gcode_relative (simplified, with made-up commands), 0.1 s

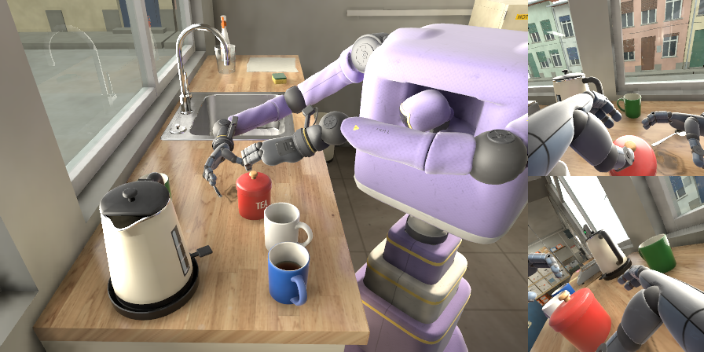R 480 -391 69, 5 95 -31, 100 -5 -1, 83, tips 17 -22 98, 26 103 100, 7 103 100. L 493 -265 159, -2 -62 -78, -94 27 -19, 44, tips 17 -11 105, 26 -70 106, 7 -70 106. Camera 993 276 579, -58 -62 -53, -72 69 -1

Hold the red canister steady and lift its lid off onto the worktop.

G4 P0
